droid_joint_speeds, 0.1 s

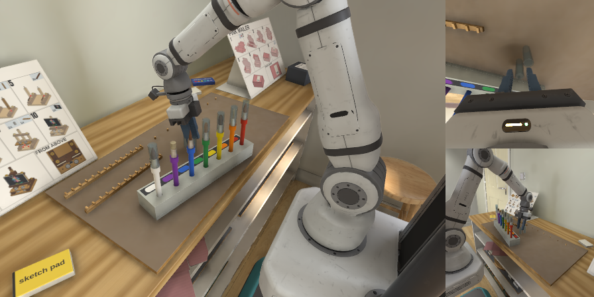R joints 1 22 109 -4 64 -12, 494 -20 63, -25 -5 -97, 22 -97 0, 29. Torso joints 345. Base. Camera 111 499 502, 38 -71 -59, -86 -50 5

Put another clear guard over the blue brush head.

[0.01, 0.03, 0.00, 0.00, -0.02, 0.00, 0.86, 0.000, 0.000, 0.000, 0.00]
